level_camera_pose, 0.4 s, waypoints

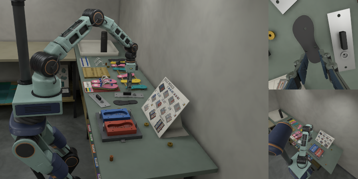R 19 712 1594, 2 100 -1, -13 2 99, 29. Base. Camera 1559, 3 41 91, 100 -8 0
R505678649502600499487502599029 B500500500

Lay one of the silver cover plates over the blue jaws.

R506680674502600500489500599029
